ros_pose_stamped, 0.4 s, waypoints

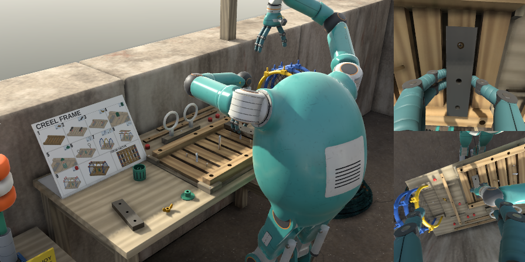R 405 -171 444, 0 0 -100, 0 100 0, 126, tips 0 -75 146, 12 74 147, -12 74 147. L 427 -42 72, 0 1 -100, 26 -97 -1, 37, tips 0 27 145, 12 -28 147, -12 -28 147. Base. Camera -1040 1063 955, 77 -46 -44, -51 -86 0
right_pose: {position: {x: 0.4053, y: -0.1706, z: 0.4443}, orientation: {x: 0.001, y: -1.000, z: 0.002, w: 0.001}}
right_gripper: {position: 0.1261}
right_thumb: {thumb_x: 0.0000, thumb_y: -0.0749, thumb_z: 0.1456}
right_index: {index_x: 0.0115, index_y: 0.0736, index_z: 0.1467}
right_middle: {middle_x: -0.0115, middle_y: 0.0736, middle_z: 0.1467}
left_pose: {position: {x: 0.4272, y: -0.0424, z: 0.0715}, orientation: {x: -0.992, y: -0.129, z: -0.001, w: 0.005}}
left_gripper: {position: 0.0373}
left_thumb: {thumb_x: 0.0000, thumb_y: 0.0267, thumb_z: 0.1449}
left_index: {index_x: 0.0115, index_y: -0.0276, index_z: 0.1466}
left_middle: {middle_x: -0.0115, middle_y: -0.0276, middle_z: 0.1465}
base: {forward: 0.0000, left: 0.0000, turn_left: 0.000}

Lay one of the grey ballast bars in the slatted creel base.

right_pose: {position: {x: 0.4042, y: -0.1706, z: 0.4445}, orientation: {x: 0.001, y: -1.000, z: 0.002, w: 0.000}}
left_pose: {position: {x: 0.4269, y: -0.0414, z: 0.0463}, orientation: {x: -0.991, y: -0.130, z: 0.000, w: -0.006}}
left_gripper: {position: 0.0223}
left_thumb: {thumb_x: 0.0000, thumb_y: -0.0087, thumb_z: 0.1279}
left_index: {index_x: 0.0115, index_y: 0.0022, index_z: 0.1356}
left_middle: {middle_x: -0.0115, middle_y: 0.0012, middle_z: 0.1363}
base: {forward: -0.0002, left: -0.0002, turn_left: 0.000}
